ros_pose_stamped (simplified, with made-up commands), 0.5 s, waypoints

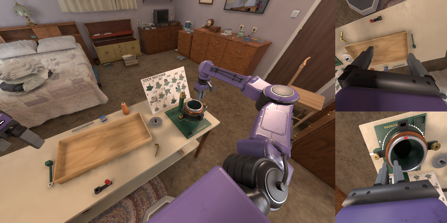R 503 -542 992, 0 -6 -100, -1 100 -6, 17. L 508 267 1150, 0 0 -100, 45 89 0, 94. Base. Head -32 47. Camera 117 -43 1484, 58 -36 -73, -53 -85 0
right_pose: {position: {x: 0.5030, y: -0.5425, z: 0.9919}, orientation: {x: 0.006, y: -1.000, z: 0.028, w: 0.002}}
right_gripper: {position: 0.0170}
left_pose: {position: {x: 0.5084, y: 0.2674, z: 1.1504}, orientation: {x: 0.232, y: 0.973, z: 0.001, w: 0.000}}
left_gripper: {position: 0.0940}
base: {forward: 0.0000, left: 0.0000, turn_left: 0.000}
head: {pan: -0.558, tilt: 0.818}

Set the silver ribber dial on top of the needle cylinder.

right_pose: {position: {x: 0.5616, y: -0.4185, z: 0.9905}, orientation: {x: 0.005, y: -1.000, z: 0.022, w: 0.002}}
right_gripper: {position: 0.0400}
left_pose: {position: {x: 0.5091, y: 0.2677, z: 1.1499}, orientation: {x: 0.232, y: 0.973, z: 0.001, w: 0.000}}
base: {forward: 0.0001, left: 0.0000, turn_left: 0.000}
